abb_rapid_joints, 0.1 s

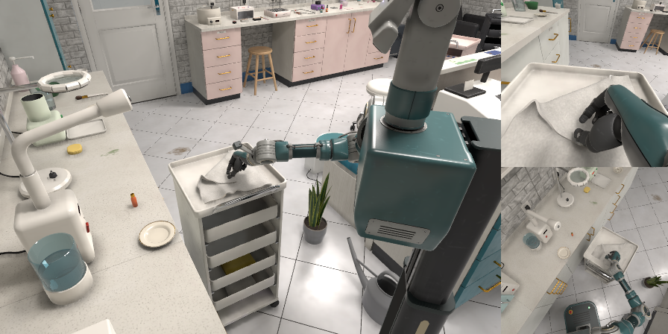R joints 2 48 -14 99 7 -53 100, 559 -380 848, 49 23 -84, 52 -85 6, 3, tips 15 34 124, 16 59 125, 6 44 75, -10 40 66, -21 39 60. Torso joints 754. Camera 150 605 1610, 26 -78 -57, -95 -30 -1
MoveAbsJ [2.2,48.1,-14.2,99.2,6.8,-53.1,99.9], vmax, fine, tool0;
g_MoveTo 2.8;
Set_thumb [15.0,33.8,124.4];
Set_index [15.8,59.3,125.3];
Set_middle [5.8,44.0,74.8];
Set_ring [-10.0,40.3,66.0];
Set_little [-21.4,38.5,59.9];
Set_torso [754.3];

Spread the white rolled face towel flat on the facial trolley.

MoveAbsJ [1.9,47.1,-14.7,98.2,5.4,-52.1,100.4], vmax, fine, tool0;
g_MoveTo 20.6;
Set_thumb [15.0,20.6,124.4];
Set_index [14.8,73.1,125.3];
Set_middle [5.8,43.8,74.7];
Set_ring [-10.1,40.3,65.7];
Set_little [-20.9,38.7,59.5];
